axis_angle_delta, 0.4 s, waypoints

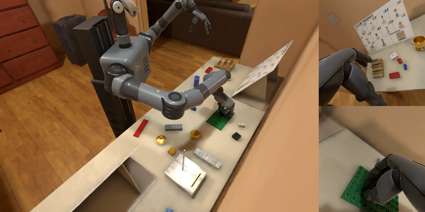R 608 -15 787, 2 1 -100, 88 -47 1, 25, tips 16 25 123, 25 66 125, 6 67 124, -14 42 57. L 379 452 1059, 0 0 -100, -100 0 0, 96, tips 17 13 122, 29 -106 123, 6 -107 125, -18 -107 121. Base. Camera 469 -741 1512, -24 67 -70, 96 28 -6

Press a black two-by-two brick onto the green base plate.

right position: 0.0 0.0 -0.1; rotation: 0.91 0.40 0.09 0.1; gripper: 1.3; thumb: 0.0 0.0 0.0; ring: 0.0 -0.1 0.0
left position: 0.3 0.0 -0.1; rotation: -0.01 1.00 0.00 0.2
